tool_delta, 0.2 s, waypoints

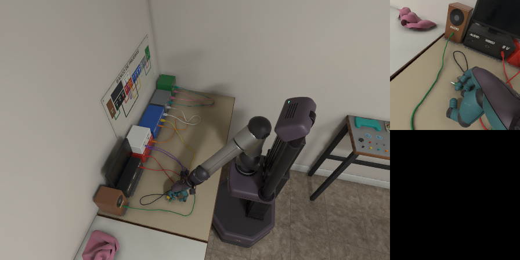R -96 1202 491, -8 93 -36, -98 -1 21, 9, tips 18 30 106, 18 64 108, 6 43 74, -10 40 66, -21 39 60. Base. Camera 1220, 0 78 63, 100 0 0

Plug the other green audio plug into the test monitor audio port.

R492505493503500494501t500500500i500500500m500500500r500500499l500500500
